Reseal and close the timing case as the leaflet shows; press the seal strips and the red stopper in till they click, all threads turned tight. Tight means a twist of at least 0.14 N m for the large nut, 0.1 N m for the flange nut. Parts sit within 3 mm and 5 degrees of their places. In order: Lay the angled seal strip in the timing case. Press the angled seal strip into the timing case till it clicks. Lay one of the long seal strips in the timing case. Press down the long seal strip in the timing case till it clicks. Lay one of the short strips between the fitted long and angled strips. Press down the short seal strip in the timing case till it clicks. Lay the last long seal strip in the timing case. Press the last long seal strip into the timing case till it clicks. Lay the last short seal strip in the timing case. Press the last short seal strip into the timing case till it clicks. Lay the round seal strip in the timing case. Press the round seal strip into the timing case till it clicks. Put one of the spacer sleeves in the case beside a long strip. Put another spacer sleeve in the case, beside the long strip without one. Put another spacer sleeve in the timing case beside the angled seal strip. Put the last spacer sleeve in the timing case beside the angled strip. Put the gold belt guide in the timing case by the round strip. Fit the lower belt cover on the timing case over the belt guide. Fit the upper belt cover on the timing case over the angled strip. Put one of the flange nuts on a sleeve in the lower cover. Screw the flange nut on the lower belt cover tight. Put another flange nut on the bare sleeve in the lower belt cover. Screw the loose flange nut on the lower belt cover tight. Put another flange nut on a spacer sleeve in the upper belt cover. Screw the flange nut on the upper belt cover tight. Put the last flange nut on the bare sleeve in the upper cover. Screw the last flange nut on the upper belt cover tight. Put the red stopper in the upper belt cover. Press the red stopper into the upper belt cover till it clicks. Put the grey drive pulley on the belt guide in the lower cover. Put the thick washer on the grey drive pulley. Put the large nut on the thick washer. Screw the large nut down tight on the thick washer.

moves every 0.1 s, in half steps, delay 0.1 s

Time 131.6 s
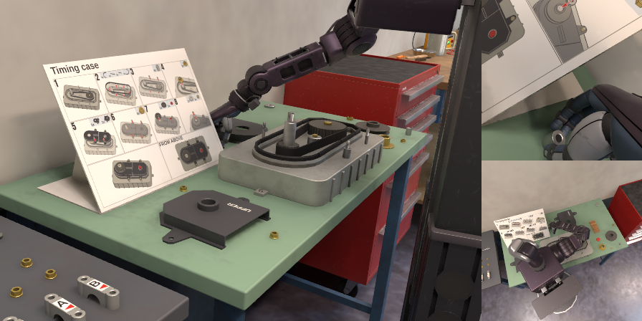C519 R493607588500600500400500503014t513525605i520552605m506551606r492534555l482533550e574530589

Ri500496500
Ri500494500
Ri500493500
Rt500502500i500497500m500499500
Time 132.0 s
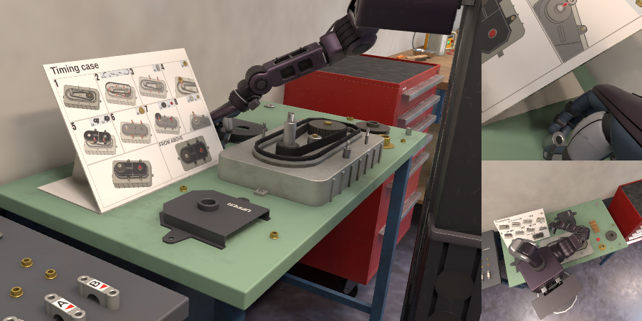C519 R493607588500600500400500503014t513524605i520547606m506552605r492534555l482533550e574530589

Rt500507498i499498498m499497499l501500499
Rt501509498i499498498r500500498l501500498
Rt500509498i499497498m500495499
Rt500508498m500494498r500500497l500500498
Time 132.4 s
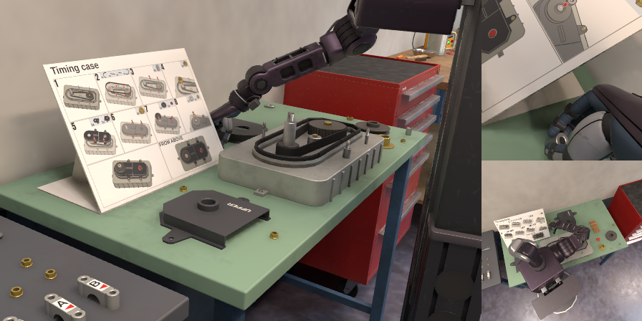C519 R493607588500600500400500503008t513527604i520544605m505552605r492534554l482533549e574530589

Rt500508498i499496499m500492497l500500498
Rt500509498r500500498
R500494497t500510497r500500498l501500498
R503472497500496500500t500511497r500500498
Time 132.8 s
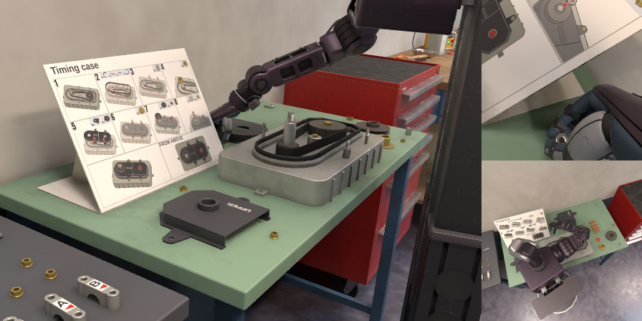C519 R493607588500600500400500503007t513527604i519542605m505551605r492533551l482533547e574530589

R512442495500492500500m499492497r500500498l500500498
R535418490500488500500r500500498
R557406482500484500500t500511496m500491496
R576408475500480500500t500512496r499501499l500501499
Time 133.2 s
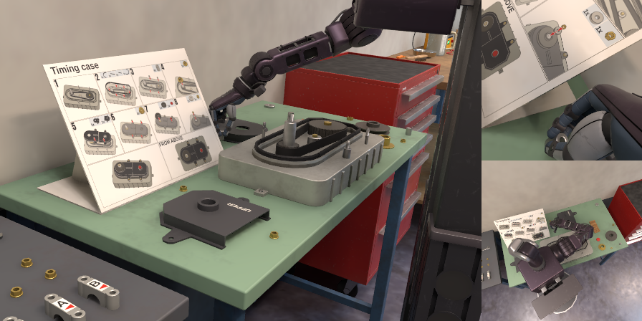C519 R496596587500600501400500497006t513528604i519542605m505551606r492533549l482533544e578525593

R587416468500478500500t500513495i499497498m500489495
R594430462498478499500r500501499
R594446459498480499500r500501499l500501499
R578472463498484499500t499513496i500498499r500501499
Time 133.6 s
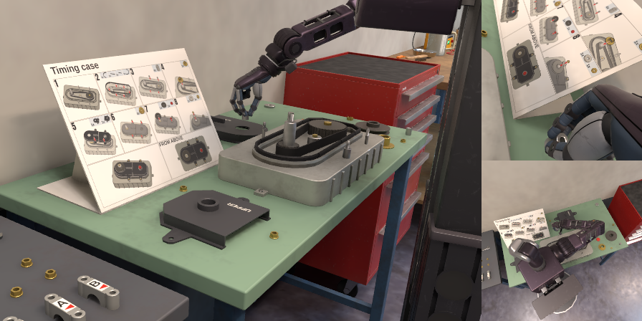C519 R513581582499600501401499484006t513528604i519542604m505551606r492534548l482534544e591509602

R556496471498488499500
R530506483
hold
hold
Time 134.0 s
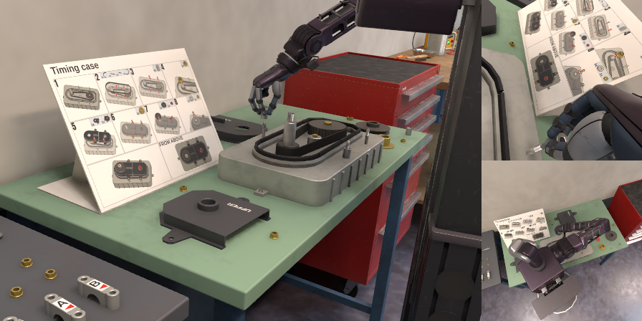C519 R522580577500600500403500477006t513528604i519542604m505551606r492535547l482535543e596499604

R500500497
hold
R501502496503500500500i500499500m499488494r500501499
R502506491507500504500
R502508491509500505500
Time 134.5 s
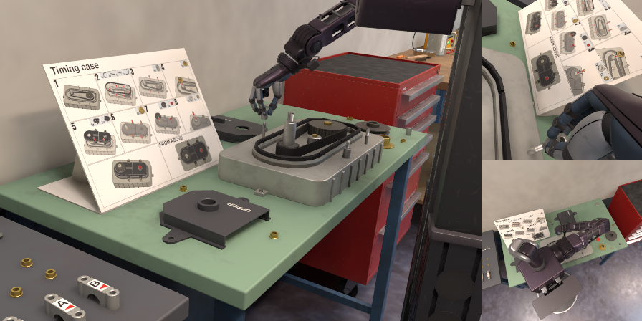C519 R522580577500600500403500477006t513528604i520542604m505551606r492535547l482535543e596499604

R501510493t499511496i499500500m500490495
R498510496t498509497i500501500
R498512499502502501500
R498512499
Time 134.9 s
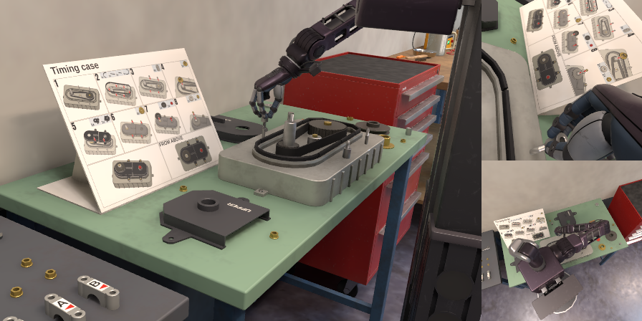C519 R523582576497600504403499477006t513528604i519542604m505551605r492536547l482535543e597502603

R500512500
R498512499
R498512499
R498514499
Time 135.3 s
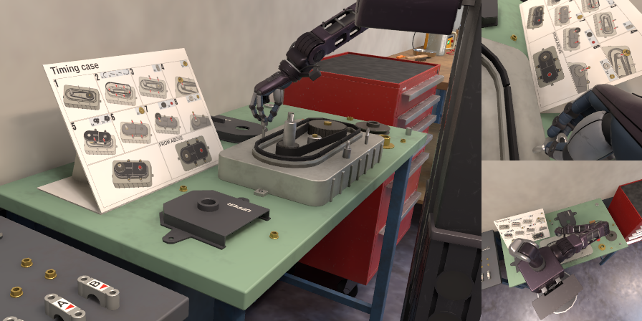C519 R523584576497600505402498478007t513528604i520543604m505551605r492536547l482535543e598504602

R498514499
R498512499
R498512499
R498512499
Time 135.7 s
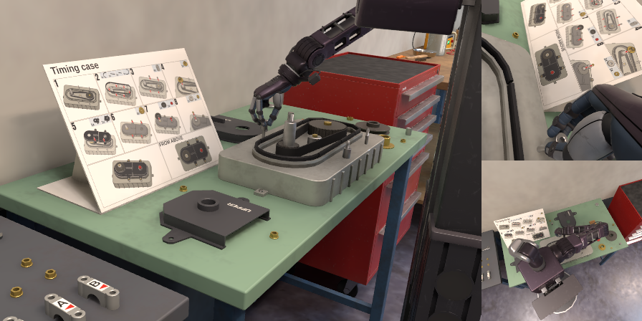C519 R523586576497600505402498478007t513528604i520543604m505551605r492536547l482535543e598506601

R498514499
R498512499
R498512499
R498512499
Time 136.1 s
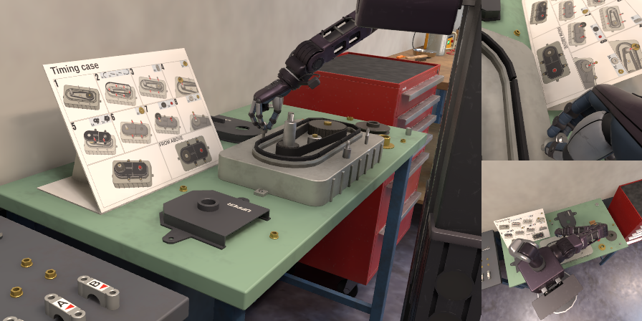C519 R523589576497600505402498478007t513528604i520543604m505551605r492536547l482535543e598508600

R498514499
R498514499
R498512499
R498510499
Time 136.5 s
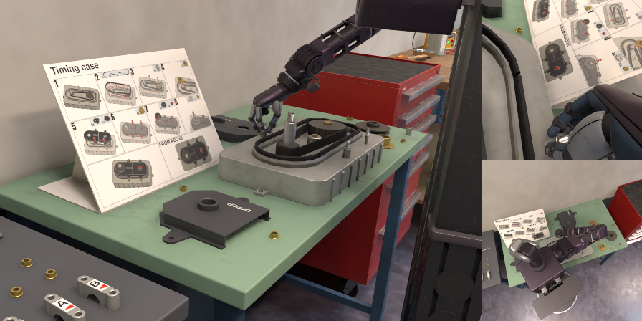C519 R523591576497600505402498478007t513528604i520543604m505551605r492536547l482535543e598510599

hold
R498500499t498512496i499499500
hold
hold
hold
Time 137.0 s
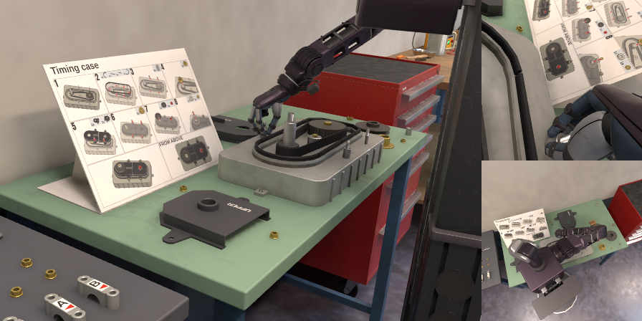C519 R523592576497600505402498478007t513528604i519543605m505551605r492536547l482535543e597511599

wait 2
Rt498511496m499492496
R500498500t499504499m500496499
R498476499t500499500i500501500m500501500
R493450502500502500500t500497500i500503500m500502500
R474430512498506499500t500495500i500505500m500504499
R451432527498510499500t500490500i501517500m500509500r500499503l500500502
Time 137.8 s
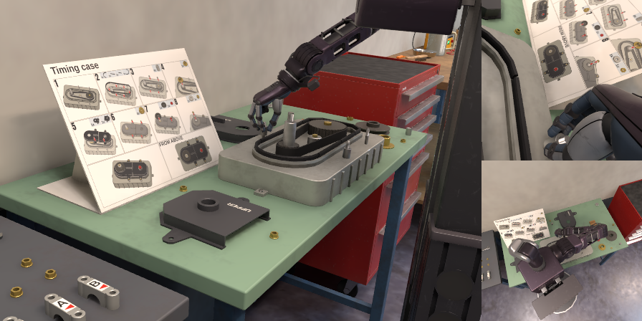C519 R522588576497600505402498478011t513525605i519544605m505552605r492536547l482535543e598508600

R425460539497512497500t500493500i500516500m500507500l500499503
R412496546497514497500t500497500i500510500r500499506l500498505
R405526548497514497500r500499503
R407542550498514499500l500500502
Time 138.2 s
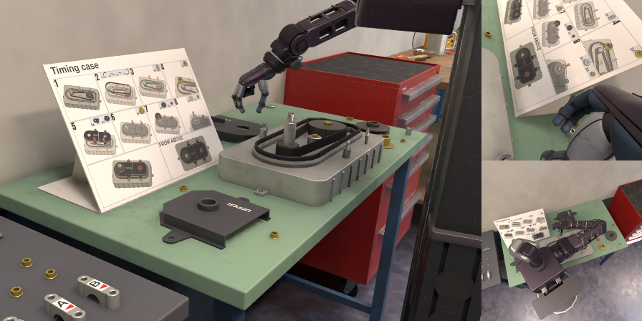C519 R511580583499600503401499486030t513518604i520560605m505560605r492535550l482534546e591507602

R411552548498512499500r500500502l501500501
R415556546498514499500l501500501
R419560544498514499500l500500501
R425560539500512500500r500500502l500500502
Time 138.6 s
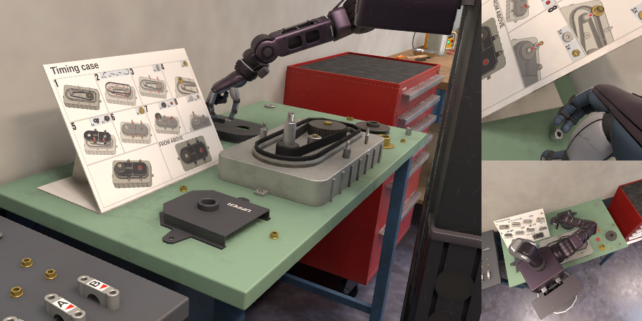C519 R494589592500600501400500494030t513518604i520560605m505560605r492534553l482533548e578519598

R440554531500510500500
R459542521502508501500
R481526510
hold
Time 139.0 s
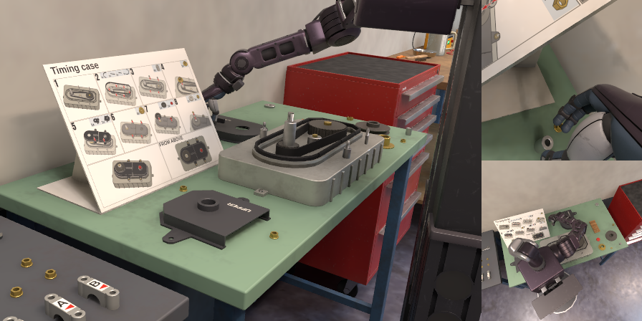C519 R482599599501600500400501501030t513518604i520560605m505560605r492534555l482533550e564526591

hold
hold
hold
hold
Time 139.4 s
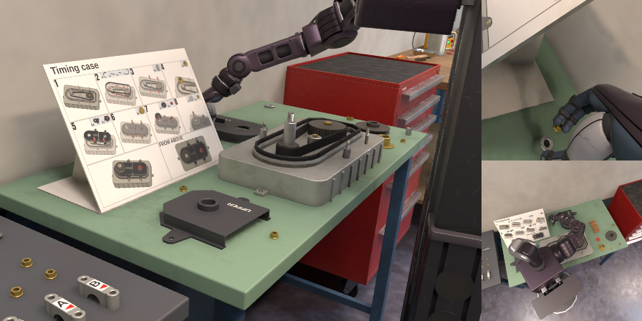C519 R481600599500600501400500502030t513518604i520560605m505560605r492534555l482533550e563527590

R500514500500502500500
R500528500
R501534498
R500526497499500502500
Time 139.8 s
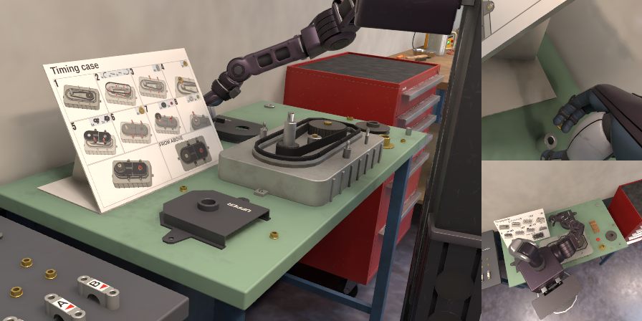C519 R481604600500600500400500503030t513518604i520560605m505560605r492534555l482533550e562528589

R501514498
hold
hold
hold
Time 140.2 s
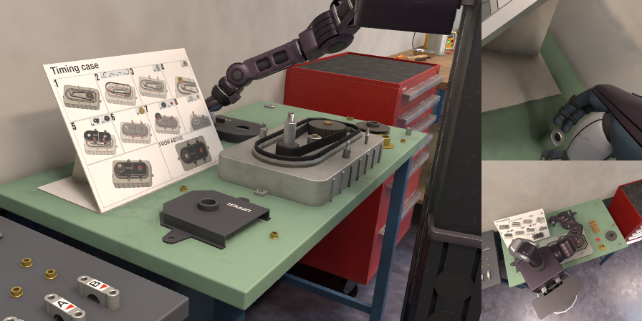C519 R481607600500600500400500503030t513518604i520560605m505560605r492534555l482533550e560529587

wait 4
Rt500505500i500496500m500496500
R501500496
Rt500505500i500496500m500496500
Rt500504500i500496500m500496500
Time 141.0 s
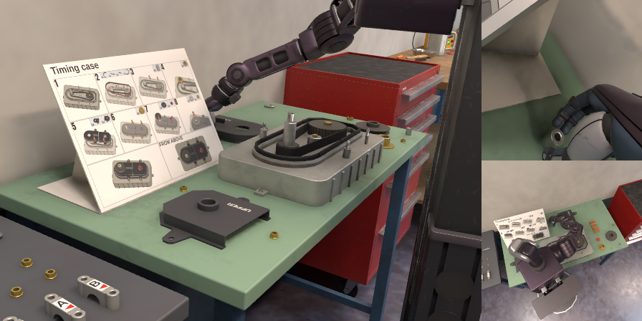C519 R481607600500600500400500503022t513522604i520557605m505557605r492534555l482533550e560530587

Rt500504500i500496500m500496500
Rt499504500i500496500m500496500
Rt499504500i500496500m500496500
Ri500496500m500495500
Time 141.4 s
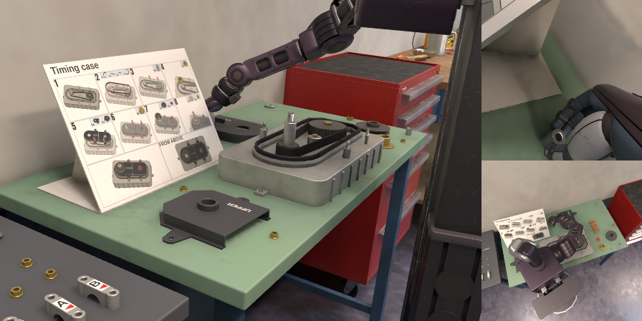C519 R481607600500600500400500503014t513526605i520553605m505552605r492534555l482533550e560530587

Rt500501500i500501500m500499500
Rt501507498i500499500m500498499l500500499
Rt502513495i499496498m500496497r500500497l500500498
Rt502516494i499493497m500493496l501500498
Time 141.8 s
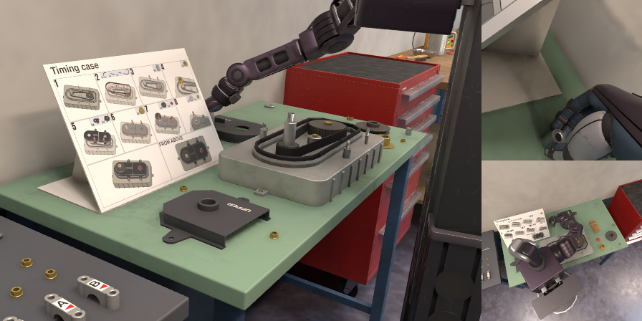C519 R481607600500600500400500503012t513528605i520552605m505552605r492534555l482533550e560530587

Rt501513495l501500498e505514488
Ri499492498r500500498l501500498e507524480
Ri499493498r500500498l500500498e507530472
Rr500500498l500500498e505528473
